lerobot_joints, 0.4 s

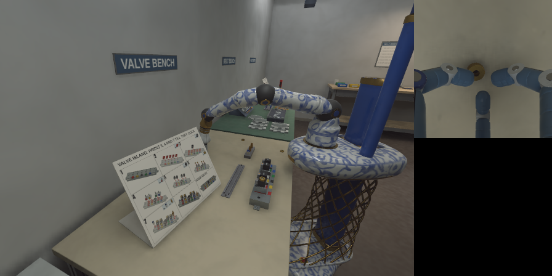R joints -3 72 -43 64 53 51 22, 670 -196 30, 18 -6 -98, 39 -91 12, 22, tips 0 -20 133, 17 9 133, -16 9 132. Torso joints 594. Base. Camera 758 841 565, -12 -92 -38, -99 12 1
{"j1.pos": -3.3, "j2.pos": 71.8, "j3.pos": -43.0, "j4.pos": 64.5, "j5.pos": 53.5, "j6.pos": 50.9, "j7.pos": 21.7, "grip.pos": 16, "thumb_x.pos": 0.0, "thumb_y.pos": -19.9, "thumb_z.pos": 133.0, "index_x.pos": 16.5, "index_y.pos": 9.4, "index_z.pos": 132.6, "middle_x.pos": -16.2, "middle_y.pos": 9.2, "middle_z.pos": 132.4, "t1.pos": 594.0, "forward.pos": 0.0, "left.pos": 0.0, "turn_left.pos": 0.0}

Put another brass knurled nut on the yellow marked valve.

{"j1.pos": 0.8, "j2.pos": 71.9, "j3.pos": -37.5, "j4.pos": 58.4, "j5.pos": 44.1, "j6.pos": 55.1, "j7.pos": -19.4, "grip.pos": 25, "thumb_x.pos": 0.0, "thumb_y.pos": -25.3, "thumb_z.pos": 132.9, "index_x.pos": 22.5, "index_y.pos": 13.2, "index_z.pos": 132.8, "middle_x.pos": -22.7, "middle_y.pos": 12.5, "middle_z.pos": 132.5, "t1.pos": 594.4, "forward.pos": 0.0, "left.pos": -0.1, "turn_left.pos": 0.0}
